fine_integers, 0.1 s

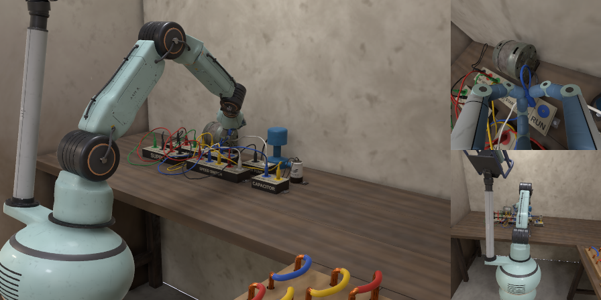R 650 129 127, 55 57 -61, 8 -76 -64, 6, tips 0 -10 130, 11 8 133, -10 -1 130. Base. Camera -758 -1103 560, 72 64 -26, 66 -75 -1
64979,12938,12717,-23289,1624,-7438,642,0,-1015,13001,1062,827,13266,-997,-101,13029,0,0,0

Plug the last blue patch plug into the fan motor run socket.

65573,12753,9763,-23168,1695,-7574,0,0,-490,12661,-299,-173,12242,116,-39,12237,-12,-1,0
